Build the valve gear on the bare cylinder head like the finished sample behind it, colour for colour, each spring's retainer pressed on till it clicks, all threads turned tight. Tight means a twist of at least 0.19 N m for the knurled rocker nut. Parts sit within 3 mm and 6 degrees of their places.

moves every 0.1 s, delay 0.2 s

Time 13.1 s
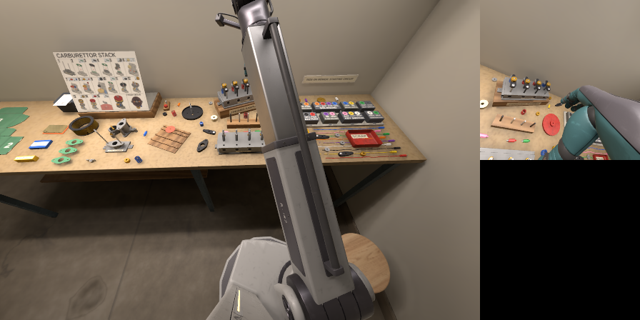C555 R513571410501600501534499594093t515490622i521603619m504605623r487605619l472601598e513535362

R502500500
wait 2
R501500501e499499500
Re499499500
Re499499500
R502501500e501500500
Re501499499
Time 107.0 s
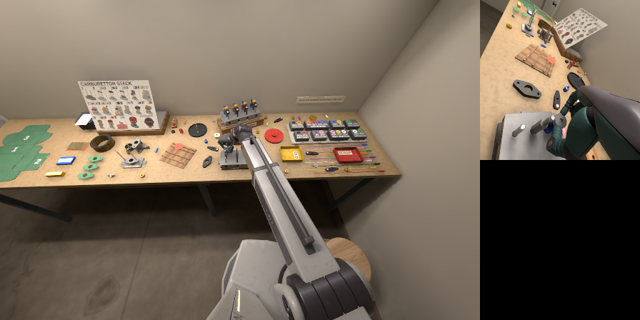C555 R480685399500600499420501561004t518529604i518565605m507532569r492529564l483531557e512633361

R502502501
R501499500
hold
R501500501
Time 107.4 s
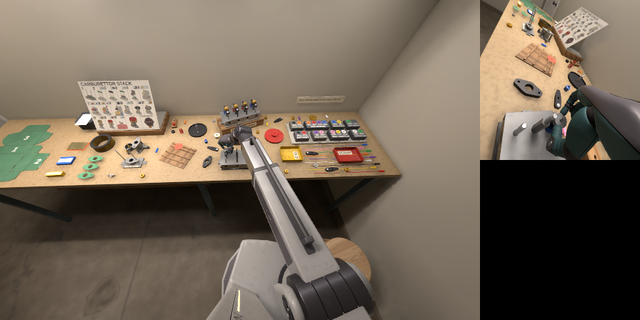C555 R480687399500600499420501561004t519529604i518565605m507532569r492529564l483531557e512634362

hold
hold
hold
Rt500503498i500496499
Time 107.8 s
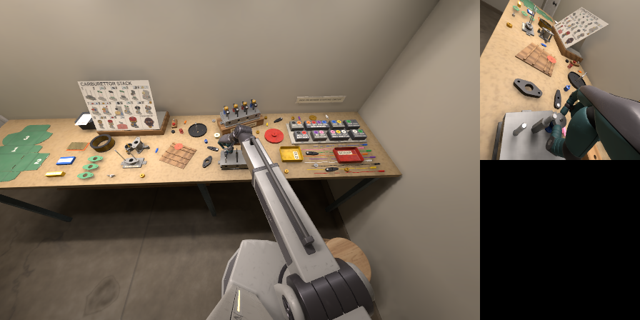C555 R480687399500600499420501561005t519529604i518565605m507532569r492529564l483531557e512634361

Rt500501500i500499500r500500499
Rt500499500i500501500r500501500
Rr499500500
R501497500t500499500i500501500r500500499
R501495500t500499500i500501500r500500499
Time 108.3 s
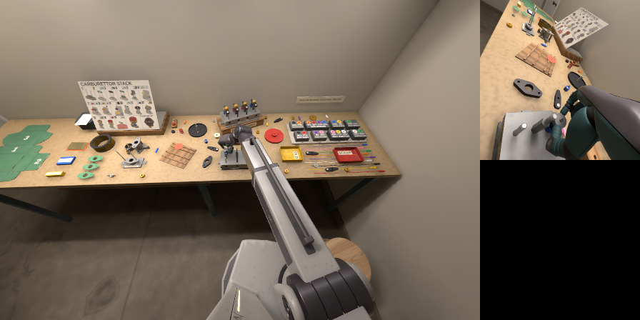C555 R480687399500600499420501561005t519529604i518566605m507532569r492529564l483531557e512634361

R502493500t500497500i500503500
R502492500t499498500m500501507r500500504l500500502
R502494500m500502509r499501507l500500509
Rt499500500m500502509r499500505l500500506
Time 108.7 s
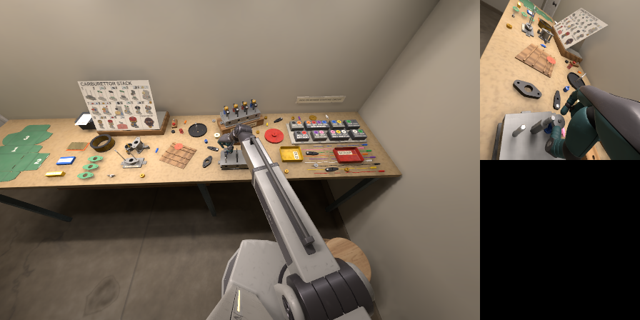C555 R480685398500600499420501561008t519527604i518568605m507532569r492529565l483531557e512632361

Ri499500500m499503509r499500503l500501509
Rm499502508r500501503l500501506
Rt500502500i500498500m500502507r500502506l500502507
R501500500t500506500i501495500m500501504
